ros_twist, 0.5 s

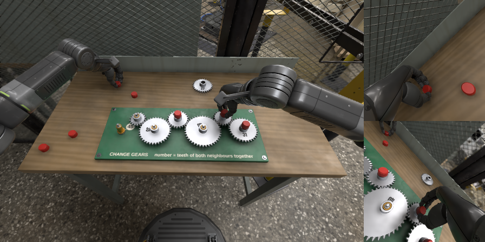R 452 -145 54, 0 0 -100, 97 25 0, 17, tips 15 29 124, 24 61 125, 6 61 125, -10 43 56, -22 42 51. L 648 277 7, 0 0 -100, -98 18 0, 16, tips 16 -30 124, 24 -62 125, 7 -62 125, -9 -40 60, -21 -39 54. Base. Head 0 50. Camera 101 0 482, 59 0 -81, 0 -100 0

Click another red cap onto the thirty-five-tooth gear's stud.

right_twist: {linear: {x: 0.005, y: 0.002, z: 0.032}, angular: {x: 0.00, y: 0.00, z: 0.01}}
right_gripper: {position: 0.025}
right_thumb: {thumb_x: -0.001, thumb_y: -0.037, thumb_z: 0.009}
right_index: {index_x: 0.002, index_y: 0.024, index_z: 0.004}
right_middle: {middle_x: 0.000, middle_y: 0.023, middle_z: 0.007}
right_ring: {ring_x: 0.000, ring_y: 0.000, ring_z: 0.000}
right_little: {little_x: -0.001, little_y: 0.001, little_z: 0.002}
left_twist: {linear: {x: -0.054, y: -0.041, z: 0.132}, angular: {x: 0.00, y: 0.00, z: -0.05}}
left_gripper: {position: 0.001}
left_thumb: {thumb_x: 0.000, thumb_y: 0.000, thumb_z: 0.000}
left_index: {index_x: 0.000, index_y: 0.000, index_z: 0.000}
left_middle: {middle_x: 0.000, middle_y: 0.000, middle_z: 0.000}
left_ring: {ring_x: -0.001, ring_y: -0.002, ring_z: -0.005}
left_little: {little_x: -0.001, little_y: -0.003, little_z: -0.004}
cmd_vel: {linear: {x: 0.000, y: 0.000}, angular: {z: 0.000}}
head: {pan: 0.00, tilt: 0.00}
